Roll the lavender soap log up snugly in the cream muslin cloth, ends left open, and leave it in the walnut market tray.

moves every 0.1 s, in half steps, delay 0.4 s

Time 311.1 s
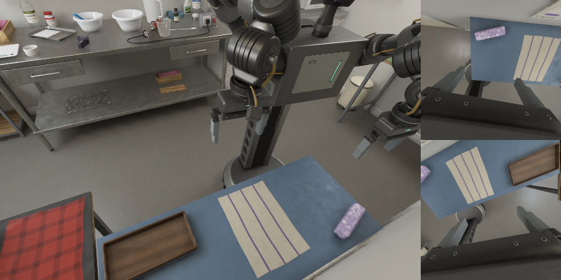C547 R518593343500600500404500473110e503520406 L623613349500600500404500472110e658545401

hold
B498500497
B494500490
B489500479
R496498506 B483501468
L494496507 B478501457
R495498508 B473501449
L497498503 B468502442
R500498504 B464502434
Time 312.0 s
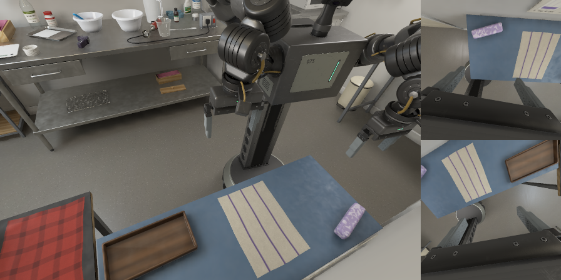C547 R510593352500600501402500478110e498520416 L615613352500600500402500478110e652545402

B461503428
B460503425
L500498504 B458503423
B457503422
R504498500 B456503420
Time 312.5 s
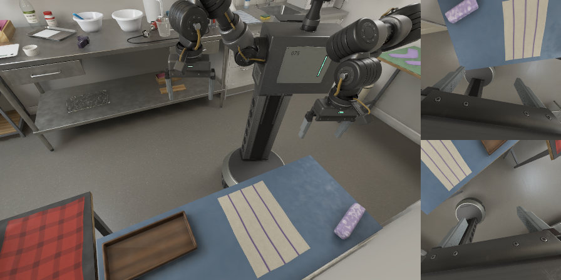C547 R480593396500600500400500501110e483520461 L582613371500600500400500501110e629545411

B457503421
B459503425
B462503429
B465503436
B469502444
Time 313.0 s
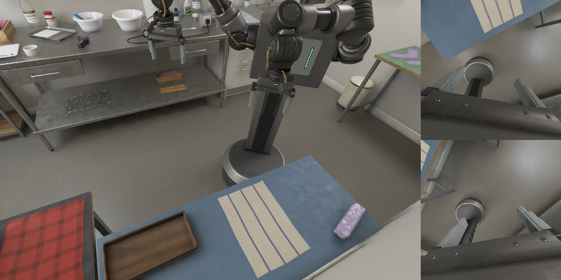C547 R457593460500600500405500530110e480520521 L548613407500600500405500530110e605545431

B473502451
R502498495 L502500495 B478501459
R500500494 B483501469
B488501478
L502502493 B494501488
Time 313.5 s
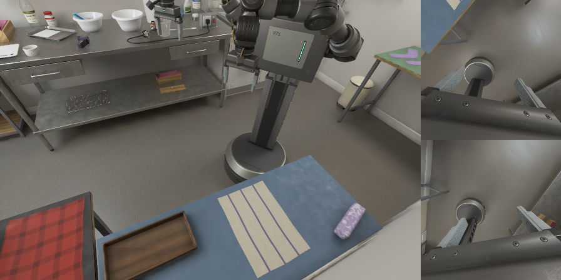C547 R454593515500600500415500552110e490520568 L529613441500600500414500552110e591545451

R502500493 B500501496
R502500493 B508501497
B516501495
B523500491
B530500487
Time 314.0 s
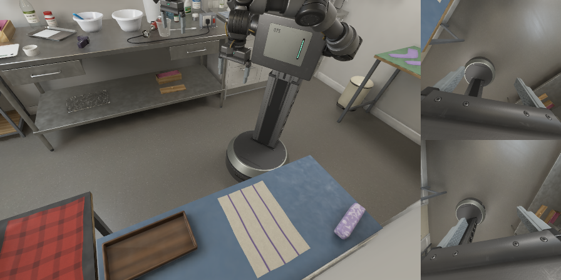C547 R456593529500600500418500557110e495520580 L526613451500600500418500557110e588545457

B538500486
B544500486
B550499484
B556499482
B560499482
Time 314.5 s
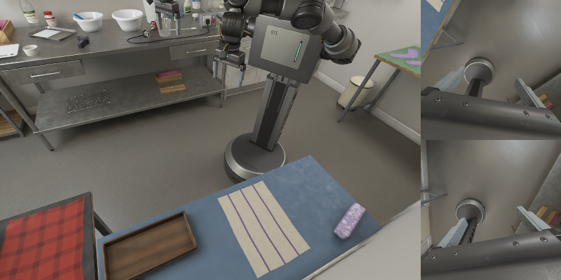C547 R448593521500600500419500559110e488520571 L516613442500600500419500559110e578545446

B565499482
B567498481
B569498481
B571498482
B572498482
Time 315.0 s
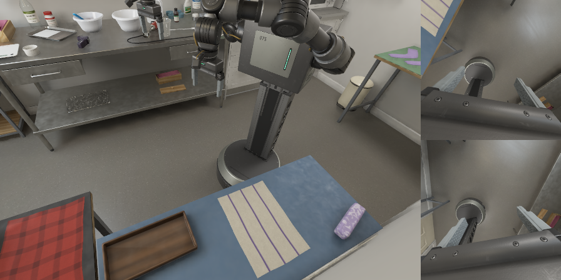C547 R428593506500600500423500563110e471520553 L493613423500600500423500563110e555545423

B573498482
B570498484
B570499484
B568499485
B563499485
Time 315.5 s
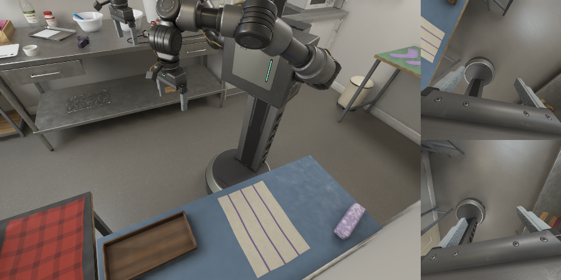C547 R403593488500600500427500569110e449520533 L461613401500600500427500569110e523545398

B559499485
B554499487
B549499489
B543499490
B536499492
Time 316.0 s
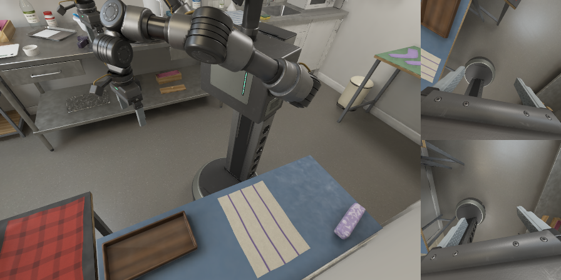C547 R378593472500600500432500573110e428520515 L431613382500600500432500573110e493545375

B529499494
B521499497
B514500498
B507500499
B502500503
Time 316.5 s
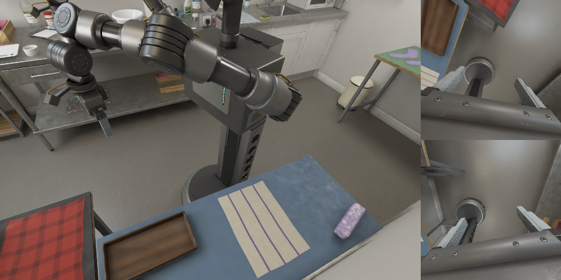C547 R363593464500600500435500576110e414520505 L412613371500600500434500576110e474545362

B500500510
B499500519
L501500497 B498500528
R500500494 L502500495 B498500536
B499500544
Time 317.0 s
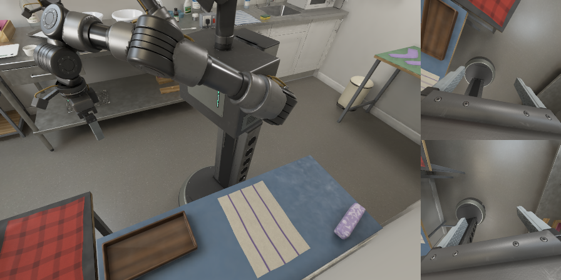C547 R360593461500600500434500575110e410520501 L410613368500600500434500575110e472545359

L503500497 B499499551
R501498497 B498499558
B498499564
B498499568
B498499574
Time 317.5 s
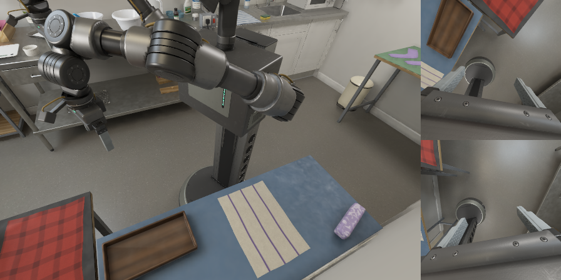C547 R359593437500600500424500565110e403520485 L422613353500600500424500565110e485545353

B498499577
B498499580
R502500499 B498499582
R502500499 B498499584
L504498499 B498499581
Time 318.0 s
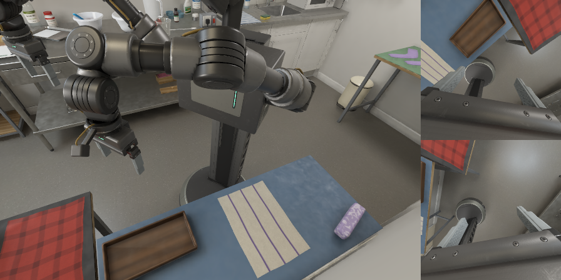C547 R366593396500600500409500542110e396520453 L449613331500600500409500542110e509545347

B498499581
R501498502 B498499580
L501500502 B498499577
L501500502 B498499573
B499499569
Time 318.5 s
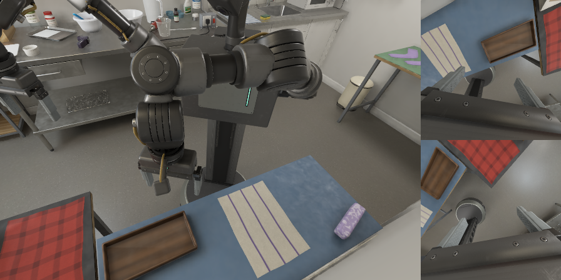C547 R388593351500600500401500513110e399520415 L486613315500600500401500513110e539545349

B499499563
R499500503 B499499556
L498500501 B499499549
B499499542
B500499535
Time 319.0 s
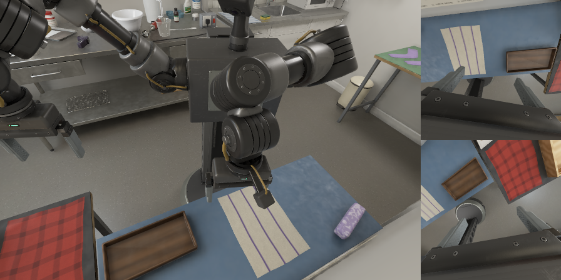C547 R417593319500600500401500486110e411520383 L522613311500600500401500486110e563545358

R498500501 L498500501 B500499526
B500499518
R496500501 B500499509
L496498501
hold
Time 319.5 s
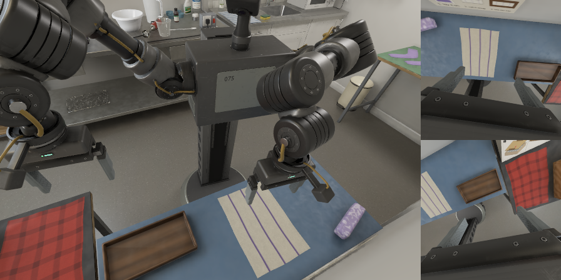C547 R436593306500600500404500471110e420520368 L541613313500600500404500471110e575545365

hold
hold
hold
hold
hold
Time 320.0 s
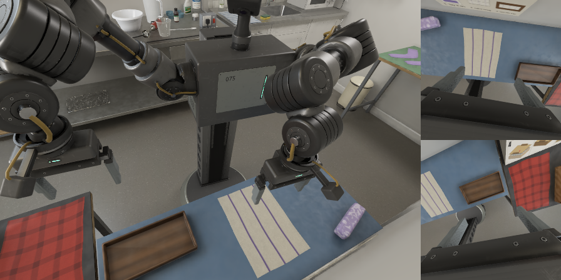C547 R438593305500600500405500470110e421520367 L542613313500600500405500470110e576545366

L503502501500502500474 B500500500
L519510504500506500500
L541522508500514500500e560486500
L576538514500526500500e596480504
L602554521500536500500e617488504
L614560523501540502500
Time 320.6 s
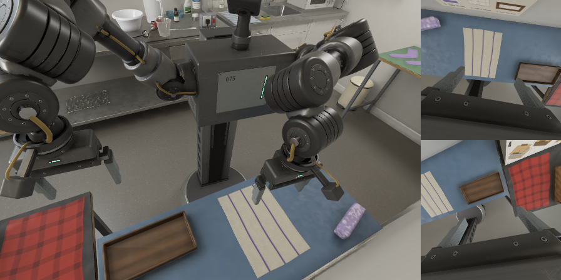C547 R438593305500600500405500470110e421520367 L543613313500600500404500471110e578545366

L616562522501542502500
L613562521500542500500
L611562522500540500500
L611560522500540500500
L614562523500540500500
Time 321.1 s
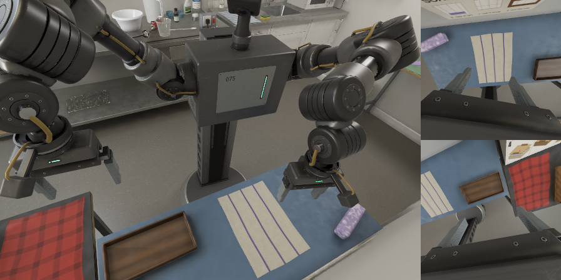C547 R438593305500600500405500470110e421520367 L566626318500600500400500498084e607545367

L614562523500540500500
L614562523500540500500
L616562522499542498500
L616562522499542498500
L613562521500542500500e575550533
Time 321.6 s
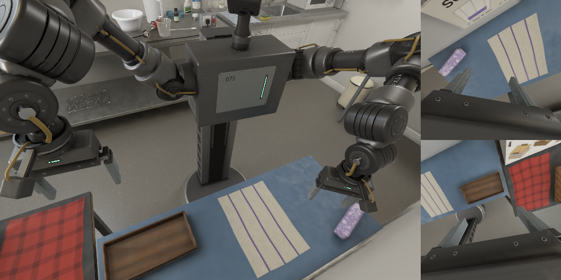C547 R438593305500600500405500470110e421520367 L595642323500600500406500535084e632552372

L607560521500540500500e575566533
L586548518500532500500e558554529
L560532511499520498500
L527514504499510498500
hold
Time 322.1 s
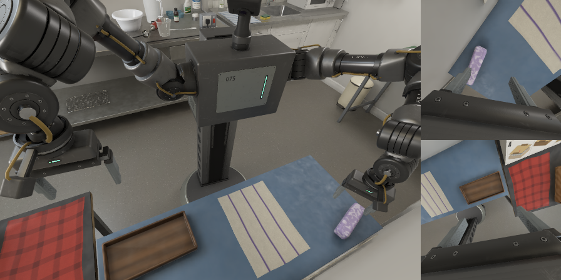C547 R438593305500600500405500470110e421520367 L624658329499600500425500567084e652564380

hold
hold
hold
hold
R494500502
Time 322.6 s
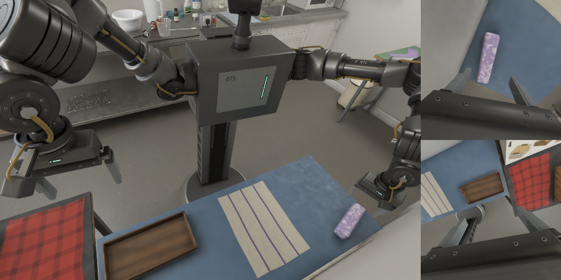C547 R438593305500600500405500470110e421520367 L635664331500600500435500576084e656568383

R484502504497500499500
R475504507
R466506511497500497500
R458508514495500498500
R451512517494500496500
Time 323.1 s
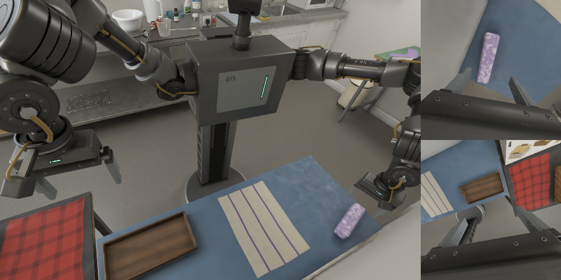C547 R438593305500600500405500470110e420520368 L635664331500600500435500576084e656568383

R443518520494500496500e454518537
R440526523493498494500
R442532527493496494500
R443542530493496494500
R447552529495494491500
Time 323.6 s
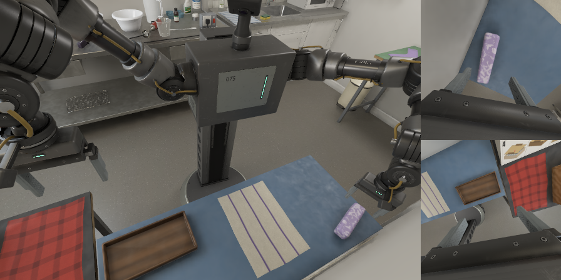C547 R427595308503600496405502470110e410524375 L635664331500600500435500576084e656568383

R456564530494490490500
R468572527494486490500
R481582524493484488500
R498590518493482488500
R520600514492478486500e450600509
